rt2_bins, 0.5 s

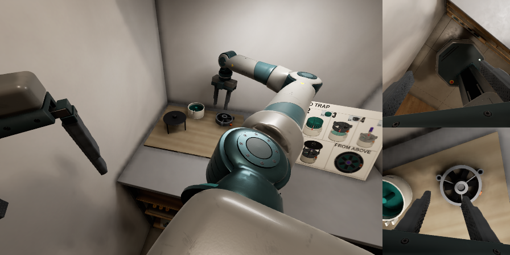R 259 -821 129, 0 -1 -100, -97 24 -1, 60. L 338 -83 391, 0 0 -100, -55 -84 0, 128. Base. Head -64 42. Camera 89 -79 619, 33 -67 -67, -90 -44 0

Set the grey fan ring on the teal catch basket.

0 112 127 114 127 129 121 136 128 128 128 128 128 128 0 128 128 128 128 128
